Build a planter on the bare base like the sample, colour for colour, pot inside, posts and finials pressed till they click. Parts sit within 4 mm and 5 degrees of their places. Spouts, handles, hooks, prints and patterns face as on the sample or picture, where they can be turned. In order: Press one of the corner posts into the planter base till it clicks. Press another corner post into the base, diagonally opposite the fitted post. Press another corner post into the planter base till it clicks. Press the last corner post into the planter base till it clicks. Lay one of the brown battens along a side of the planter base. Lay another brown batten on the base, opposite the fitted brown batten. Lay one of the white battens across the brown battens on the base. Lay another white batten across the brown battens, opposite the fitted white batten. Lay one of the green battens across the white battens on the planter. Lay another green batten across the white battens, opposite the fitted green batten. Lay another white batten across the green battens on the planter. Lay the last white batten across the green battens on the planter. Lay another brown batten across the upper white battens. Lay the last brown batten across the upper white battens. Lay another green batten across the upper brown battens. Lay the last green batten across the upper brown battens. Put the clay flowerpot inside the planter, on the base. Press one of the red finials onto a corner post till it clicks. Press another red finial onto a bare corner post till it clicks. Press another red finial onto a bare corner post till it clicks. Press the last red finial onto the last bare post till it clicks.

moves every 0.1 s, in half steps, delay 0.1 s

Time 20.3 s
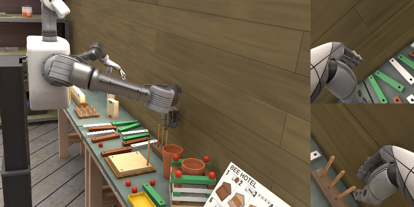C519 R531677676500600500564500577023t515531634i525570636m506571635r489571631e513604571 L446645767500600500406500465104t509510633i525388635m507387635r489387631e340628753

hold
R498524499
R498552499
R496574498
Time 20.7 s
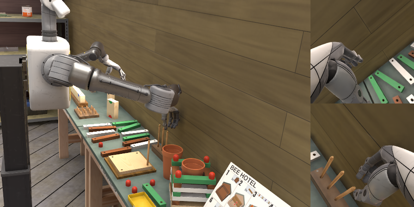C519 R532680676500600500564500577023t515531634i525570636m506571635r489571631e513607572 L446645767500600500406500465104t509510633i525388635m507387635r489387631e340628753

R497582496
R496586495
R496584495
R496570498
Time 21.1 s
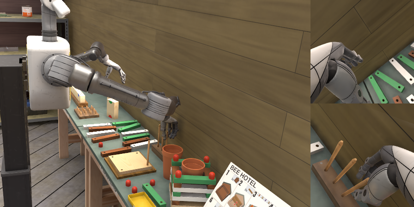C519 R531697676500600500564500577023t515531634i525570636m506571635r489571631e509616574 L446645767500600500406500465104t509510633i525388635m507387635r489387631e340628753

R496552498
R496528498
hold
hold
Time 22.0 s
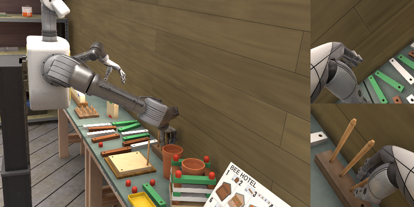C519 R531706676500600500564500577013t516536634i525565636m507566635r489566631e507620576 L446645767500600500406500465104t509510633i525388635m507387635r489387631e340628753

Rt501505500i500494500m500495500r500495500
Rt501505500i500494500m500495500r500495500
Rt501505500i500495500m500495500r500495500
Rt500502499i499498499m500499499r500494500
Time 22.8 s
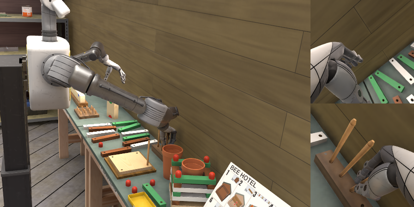C519 R531706676500600500564500577000t517542634i525556635m506561635r489555632e507620576 L446645767500600500406500465104t509510633i525388635m507387635r489387631e340628753

Rt500507498
Rt500507498
Rt500507497
Rt500507497i500498499
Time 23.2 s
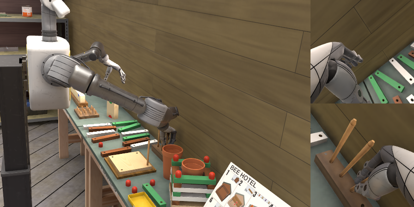C519 R531706676500600500564500577000t517542634i524555635m506561635r489554632e507620576 L446645767500600500406500465104t509510633i525388635m507387635r489387631e340628753

R499494497t500507498
R499476497t499507498
R499452497t499507498
R497436496t499508498e513474489
R495432497500498500500t499509497m500496498
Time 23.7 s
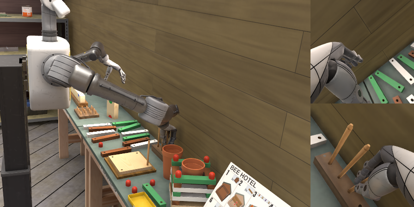C519 R531700676500600500564500577000t517542634i525555635m506561635r489554632e509616574 L446645767500600500406500465104t509510633i525388635m507387635r489387631e340628753

R485430494500496500500t499510497i499497499
R470430493500492500500t499508497
R444444486500484500500t499506497i499498499
R421462482500476500500t498508497i499497499
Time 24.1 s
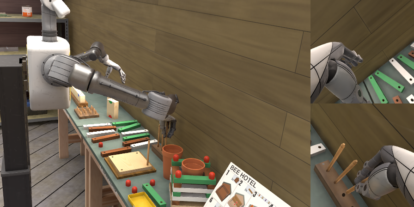C519 R527687675501600500561499579000t517543634i525555635m506561635r489554632e512609570 L446645767500600500406500465104t509510633i525388635m507387635r489387631e340628753

R400488478499470502500t499509497
R391504475499466502500t499510497
R386516475499464502500t498510497m500495498
R386518475499464502500t498509497
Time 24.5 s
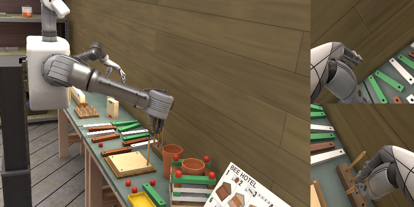C519 R508684671501600500543499590000t517543634i524555635m506561635r489554632e512609565 L446645767500600500406500465104t509510633i525388635m507387635r489387631e340628753

R386518475499464502500t498509497e493520492
R386518475499464502500t498509497r500499500
R386518475499466502500t498509497
R386516475500466500500t497509497
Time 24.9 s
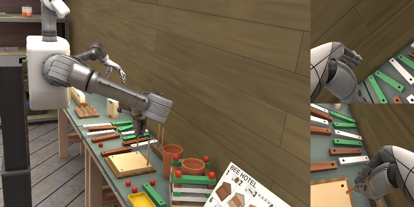C519 R485688666501600500519500598000t517543634i524556635m506561635r489553632e511613564 L446645767500600500406500465104t509510633i525388635m507387635r489387631e340628753

R388516476502466501500t497509497
R394518477501468503500t497506498i500499500m500496498
R416522482499474502500t497506498
R448524488499484502500t497507497i500498499m500495498
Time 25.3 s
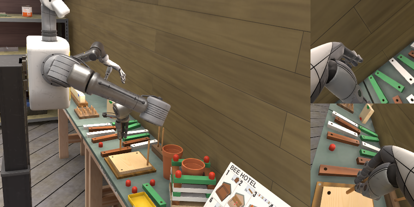C519 R463692662500600501496499600000t517543634i525556635m506561635r489553632e509617567 L446645767500600500406500465104t509510633i525388635m507387635r489387631e340628753

R474516493499492502500t497506498
Rt497506498
Rt497507498i500499500
Rt497507498m500496498
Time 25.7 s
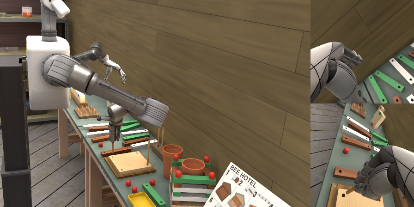C519 R458695661500600500491500600000t517542634i525555635m506560635r489553632e509619568 L446645767500600500406500465104t509510633i525388635m507387635r489387631e340628753

R499500497t497507498
R499504497t497507498
R499508497498500499500t497507498m500495498
R499510497497500501500t496508498
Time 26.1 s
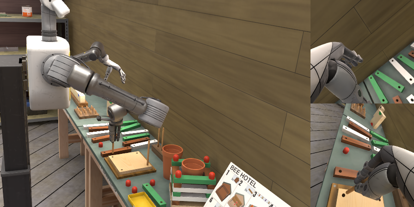C519 R458696661500600500491500600000t517543634i525556635m506561635r489553632e508619568 L446645767500600500406500465104t509510633i525388635m507387635r489387631e340628753

R499510497t496508497
R500510496499500502500t496508497i499498500
R500510496t496508497i499497499m500494497r500499500
R499512497t496508497
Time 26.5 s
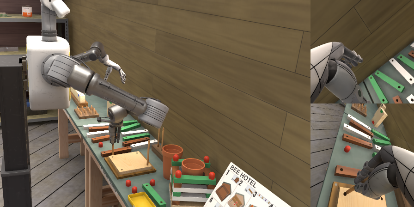C519 R459698661499600498491501600000t517543634i525556636m506561635r489553632e508619568 L446645767500600500406500465104t509510633i525388635m507387635r489387631e340628753

R498512499t496509497
R496510498t496509497
R497510496t496509497
R499510497498500499500t496509497
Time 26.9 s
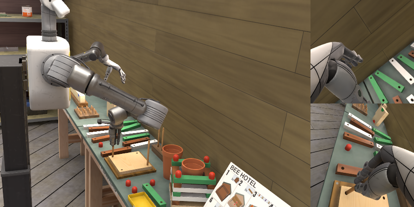C519 R458701661499600498491501600000t517543634i525555635m506561635r489552632e507621568 L446645767500600500406500465104t509510633i525388635m507387635r489387631e340628753

R499510497t496509497
R499504497500500500500t496509497
R499502497t497507498i500499500m500495498
Rt497507498
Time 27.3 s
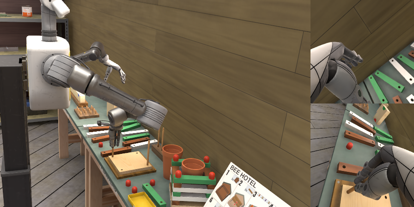C519 R459702661499600498491502600000t517543634i525555635m506561635r489552632e507622569 L446645767500600500406500465104t509510633i525388635m507387635r489387631e340628753

Rt497507497
R499502497t497508497
R499516497t497508497
R499532497t497508497
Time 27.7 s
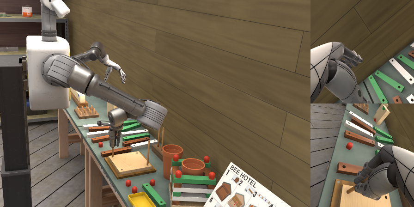C519 R459703661499600498491502600000t517543634i525555636m506561635r489552632e507622569 L446645767500600500406500465104t509510633i525388635m507387635r489387631e340628753

R499540497t497508498
R499538497t497508498
R499528497t501509497i499496498m500497499
R500520496t501512496i499495498
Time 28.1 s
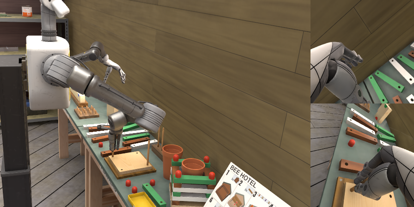C519 R458708661499600499491501600000t517541635i525555635m506559634r489552632e505625569 L445645767500600500406500465104t509510633i525388635m507387635r489387631e340628753

R502504496t501513496
R502490496t501509498i499497499
R499488497t500502500i499500500m500499500
Rt500499500i500501500m500499499
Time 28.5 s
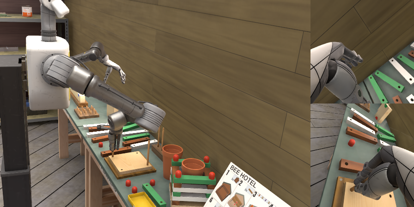C519 R459707661499600498491502600000t517542635i525553635m506560635r489552632e506624569 L446646768500600500406500465104t509510633i525388635m507387635r489387631e340628753

Rt500499500i500501500m500500499r500501500
Rt500499500i500501500m500500499r500502500
Rt500499500i500501500m500501500
Rt499496499i500504499m500503499r500504500
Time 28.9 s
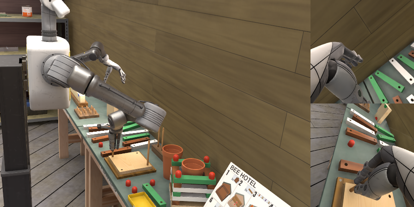C519 R458707661499600498491502600002t517540635i525556635m506561635r489553632e506624569 L446645767500600500406500465104t509510633i525388635m507387635r489387631e340628753

Rt499493499i501511499m500508499r500509500
Rt499492499i500518499m500511500r500515500
Rt499494500i500513501m500508501r500510499
Ri499505501m500502501r500509500
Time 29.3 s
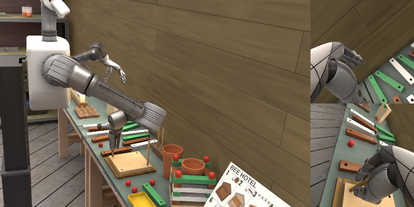C519 R459707661499600498491502600021t516533634i525569634m506571634r489565631e506624569 L446645767500600500406500465104t509510633i525388635m507387635r489387631e340628753

hold
Ri500498500
Rm500499500
hold
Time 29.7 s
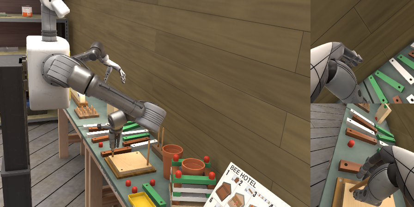C519 R458707661499600498491502600024t515531634i525570635m506570635r489571631e506624569 L446645767500600500406500465104t509510633i525388635m507387635r489387631e340628753

hold
R499472497 L519504478500504500500t500498501i500502501m500502500r500502500
R499444497e513472498 L541514458500508500500t501495501i500506501m500506500r500506500
R501414498e520454502 L563520438501512498500t501492500i500509500m500509500r500509500
R500400496e524442502 L574526426501514498500t502490500i500508499m500510500r500510500
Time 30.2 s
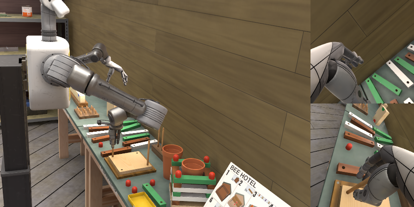C519 R459697661499600498491502600023t515531634i525570635m506570635r489571631e508619568 L453648761500600500405500470095t510505634i525395637m506393635r489393631e347630754

R503392490e527430496 L579528420500516500500t502490500m500510500r500510500
R512396477t500498500i500502500m500502500r500502500e526424482 L582528419500518500500t502490500i500505499m500511500r500510500
R527424451500502500500t499495499i500506500m500506500r500506500 L582528419501518498500t502490500i500507500m500511500r500511500
R543456425500506500500t499494499m500506500r500506500 L580528418499516497500t502489500i500510500m500511500r500511500
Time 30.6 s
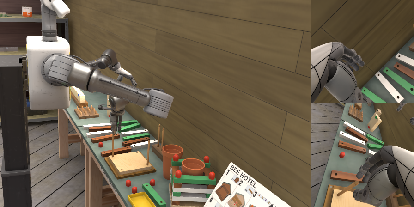C519 R462677656500600498491502600027t515529634i525572635m506572635r489573631e513605563 L470654745499600500402499481071t512492634i525403635m506407635r489406631e364636755

R553492410500506500500t499496500 L581528417499516497500t502489500i500511500m500511500r500511500
R556518405500506500500 L580528418500516500500t502490500i500511500m500511500r500511500
R557532408500506500500 L581530421501518498500t502491500i500511500m500511500r500511500
R556534410500506500500e484460412 L580530423499518497500t501491500i500511500m500511500r500511500
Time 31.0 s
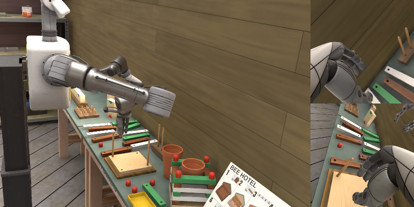C519 R473679638500600499496501600035t514525634i525576635m506576635r489577631e512598541 L487661729499600501400499493045t514479634i525417635m506421635r489420631e383642750

R556534410500506500500e490434435 L580530423499516497500t501491500i500511500m500505500r500505500
R556534410500506500500e496416461 L580528423498516499500t501492500i500507500m500505500r500505500
R556532410500506500500e498414474 L581530421500516500500t500498500i500504500m500503500r500504500
R556532410500506500500e497430480 L581530421501516498500t500498500i500503500m500503500r500503500
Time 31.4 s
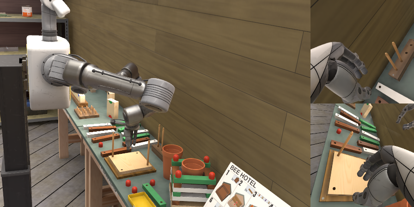C519 R485686620500600500500500600035t514525634i525576635m506576635r489577631e510584530 L504667713499600500400499505027t515470634i525427635m506428635r489428631e401647743

R556532410 L579528422499516497500t500495499i500504499m500502499
R554532409498506499500 L574528426499516497500t500501500i500501500m500501500
R555532411498506499500 L557532445499512497500t500499500i500501500
R555532411500506500500 L538530464499508497500t500492498i500504499m500503499
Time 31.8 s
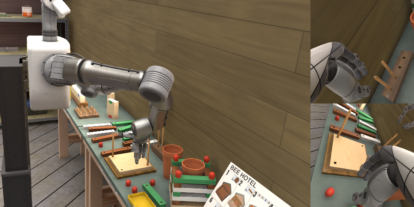C519 R497693601500600500504500600035t514525634i525576635m506576635r489577631e507575525 L519674699499600501401499515024t515469634i525430635m506430635r489429631e416648734

R553532415500506500500 L515520485t500500501i500500501m501500500
R548530419498506499500 Lt500499500i500501500m500501500
R538524434 Lt499504501i500498501m500498501
R527516453498502499500
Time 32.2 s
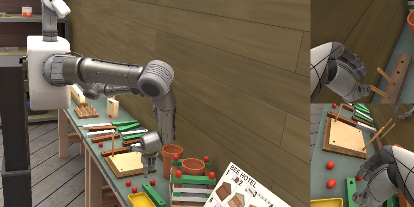C519 R507699585500600501507499600035t514525634i525576635m506576635r489577631e507571524 L522676696500600500401500517020t516467634i525431635m507431635r489429631e417649732

R512508477
R504502493
hold
hold
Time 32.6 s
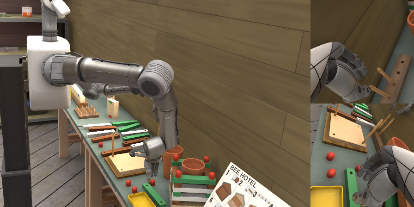C519 R509700581500600500508500600035t514525634i525576635m506576635r489577631e507571524 L522676697500600500401500517022t515468634i525430636m507430635r489429631e417649732

hold
hold
R496498503
R494498506 L495498502
hold
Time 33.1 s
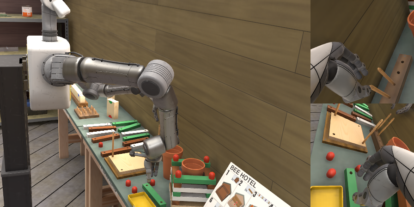C519 R509700582500600500508500600035t514525634i525576635m506576635r489577631e507571524 L522676697500600500401500517022t515468634i525430636m507430635r489429631e417649732

hold
hold
L496520500
L494546499
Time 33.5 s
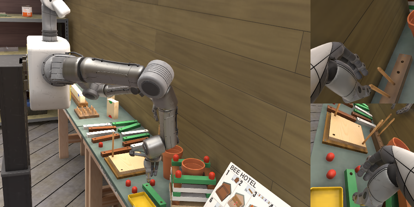C519 R509700582500600500508500600035t514525634i525576635m506576635r489577631e507571524 L521676697500600500401500517022t515468634i525430636m507430635r489429631e417650732

L491570500
L496582500
L497588501
L497588501
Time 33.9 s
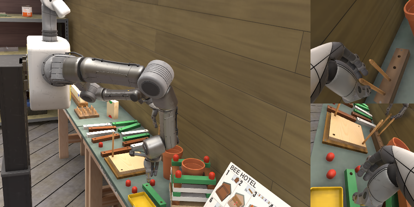C519 R509700582500600500508500600035t514525634i525576635m506576635r489577631e507571524 L521691697500600500401500517022t515468634i525430636m507430635r489429631e413655728

L496574500
L497554501
L497526501
L497510501
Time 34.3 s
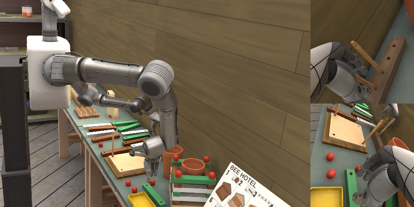C519 R509700582500600500508500600035t514525634i525576635m506576635r489577631e507571524 L521705697500600500401500517023t515468634i525430636m507430636r489429631e411658724

hold
L497498501t500499500i500503500m500502500r500502500
Lt501496501i500506500m500505500r500505500
Lm500505500r500505500
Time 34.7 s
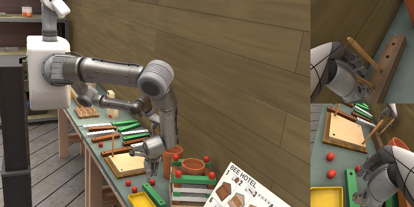C519 R509700582500600500508500600035t514525634i525576635m506576635r489577631e507571524 L521706697500600500401500517021t516468634i525432636m507431636r489430631e411658724

Lt501495500i500506500m500506500r500505500
Lt501494500i500506500m500506500r500505500
Lt501494500i500506500m500506500r500505500
Lt501495500i500507500m500506500r500505500
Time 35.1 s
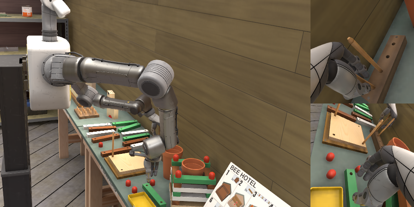C519 R509700582500600500508500600035t514525634i525576635m506576635r489577631e507571524 L521706697500600500401500517007t516462635i525439636m507438636r489437631e411658724

Lt500498500m500503500r500505500
Lt500495498i499503498m500502498r500507500
Lt501490497i499503498m500502498r500506500
Lt501489496i499502498m500503498
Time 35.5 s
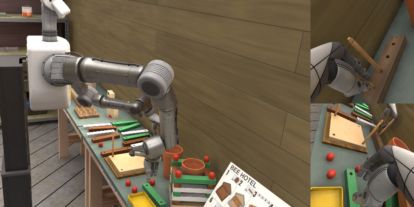C519 R509700582500600500508500600035t514525634i525576635m506576635r489577631e507571524 L521706697500600500401500517002t517460635i524444636m507440636r489444632e411658724

Lt500492497
Lt500493498i500504499m500505498r500501500
Lt500493498
Lt500493498
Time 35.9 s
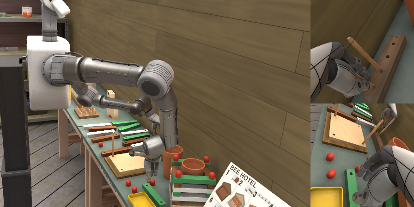C519 R509700582500600500508500600035t514525634i525576635m506576635r489577631e507571524 L521706697500600500401500517000t517458634i525445635m507440636r489447632e411658724

L497494501t500492498i499502499
L497476501t500492498
L497456501t500492498m499505498
L497442501t500492497
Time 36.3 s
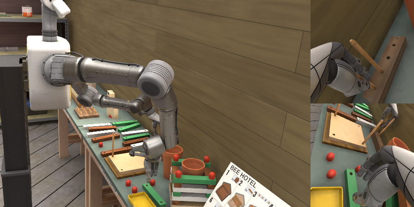C519 R509700582500600500508500600035t514525634i525576635m506576635r489577631e507571524 L521702697500600500401500517000t517458635i525444635m507440636r489447632e411657726

L495436497t500493498
L481434490t500493498
L462438477t500493498
L440458460t500492497
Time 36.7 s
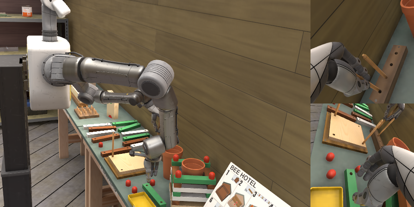C519 R509700582500600500508500600035t514525634i525576635m506576635r489577631e507571524 L517689694501600500401501517000t517458634i525444635m506440636r489447632e411655728

L421476448t500490497i499504499m500506498
L410492440t500489496i499504498m500506497
L408498439t500490496
R499498502 L419512445t500489496i499505498m500507497r500501500
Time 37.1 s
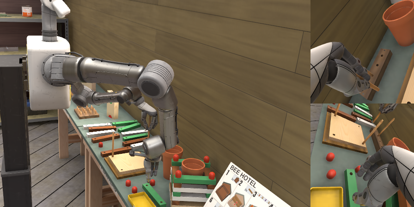C519 R509700582500600500508500600035t514525634i525576635m506576635r489577631e507571524 L501686683501600500401501517000t517457634i525444635m506440636r489447632e400661726

L430528453t500489496
L456540472t499489497i499504499
L477544488t499491497i499503499
L492528498499500502500t499492498i500502500m500506498
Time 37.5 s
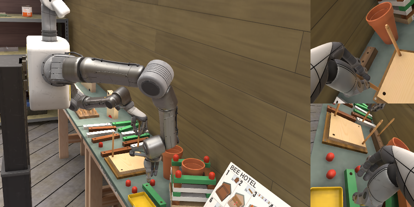C519 R509700582500600500508500600035t514525634i525576635m506576635r489577631e507571525 L491693676501600500401500517000t517458634i525445635m507440636r489448632e392665722

L496512500t499492497i500502499
Lt499492497
Lt499492497m499506497
Lt499492498
